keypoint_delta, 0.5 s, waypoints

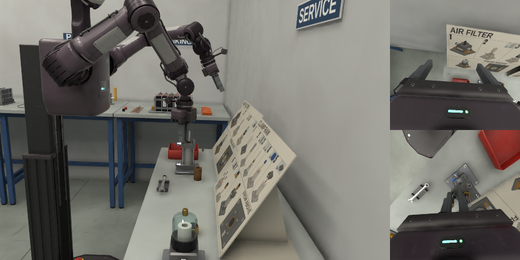R -34 320 1197, 0 100 0, 57 0 82, 14. L 124 138 1471, 45 89 2, 4 0 -100, 110. Base. Camera 462, 1 23 97, 100 -4 0

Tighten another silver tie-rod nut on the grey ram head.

R501500500506500511491500488 L500500499501501501501500501 B500500500
